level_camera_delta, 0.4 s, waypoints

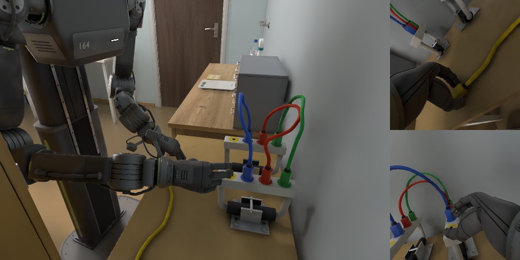R 58 324 408, 68 41 61, 73 -30 -62, 33, tips 13 16 104, 20 62 105, 5 62 106, -8 34 55, -18 33 50. L -77 465 595, 3 99 13, -99 2 11, 32, tips 13 -17 104, 20 -61 105, 6 -61 105, -9 -34 56, -18 -33 50. Base. Camera 1246, 0 49 87, 100 0 0

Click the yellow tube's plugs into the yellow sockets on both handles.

R449521524461503505501t500500500i500500500m500500500r500500500l500500501 L500504498501499501487t500494500i500507500m500509500r500500500l500500499 B500500500
